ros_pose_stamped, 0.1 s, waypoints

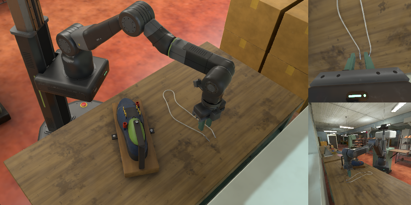R 721 -285 56, 0 0 -100, 66 75 0, 26. Camera 699 -1028 946, -16 66 -74, 96 27 3
pose: {position: {x: 0.7213, y: -0.2847, z: 0.0557}, orientation: {x: -0.355, y: -0.935, z: -0.001, w: 0.003}}
gripper: {position: 0.0260}

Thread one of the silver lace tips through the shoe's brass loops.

pose: {position: {x: 0.7234, y: -0.2861, z: 0.0479}, orientation: {x: -0.355, y: -0.935, z: -0.001, w: -0.002}}
gripper: {position: 0.0180}
